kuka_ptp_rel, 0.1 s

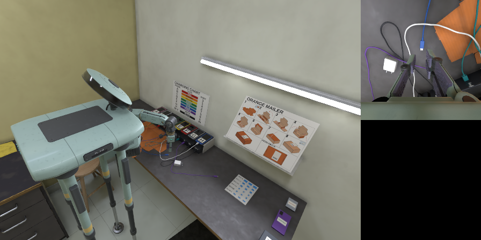R joints -66 93 81 136 -99 -94 -36, 558 -11 835, 0 0 -100, 56 83 0, 24. Torso joints 608. Base. Camera -204 -777 1808, 63 56 -55, 70 -71 8

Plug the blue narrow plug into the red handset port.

PTP_REL {A1 -0.92, A2 -0.62, A3 0.71, A4 0.96, A5 0.86, A6 0.18, A7 1.11}
